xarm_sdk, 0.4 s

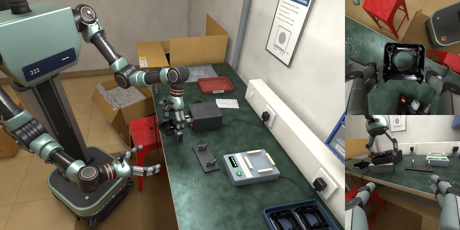R 593 5 76, 33 92 -21, 94 -34 0, 118, tips 0 -68 146, 12 67 146, -12 67 146. L 583 199 103, 5 -25 -97, -93 34 -13, 74, tips 0 48 145, 12 -43 147, -12 -43 147. Camera 1005 -404 773, -44 63 -64, 82 57 -1
right.set_servo_cartesian([593.3, 4.7, 75.6, -180.0, -78.0, 70.0])
right.set_gripper_position(798)
right.move_thumb(0.0, -68.4, 145.6)
right.move_index(11.5, 67.1, 146.4)
right.move_middle(-11.5, 67.1, 146.4)
left.set_servo_cartesian([582.7, 199.3, 103.2, -172.1, -12.7, -111.7])
left.set_gripper_position(499)
left.move_thumb(0.0, 48.0, 145.3)
left.move_index(11.5, -43.1, 146.7)
left.move_middle(-11.5, -43.0, 146.6)

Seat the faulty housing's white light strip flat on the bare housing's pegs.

right.set_servo_cartesian([593.0, 5.4, 75.5, -180.6, -78.2, 70.6])
right.set_gripper_position(796)
right.move_thumb(0.0, -68.3, 145.7)
right.move_index(11.5, 66.6, 146.3)
right.move_middle(-11.5, 66.6, 146.3)
left.set_servo_cartesian([622.0, 120.2, 73.2, -178.3, -15.1, -110.3])
left.set_gripper_position(402)
left.move_thumb(0.0, 30.4, 144.3)
left.move_index(11.5, -29.3, 145.6)
left.move_middle(-11.5, -29.2, 145.6)
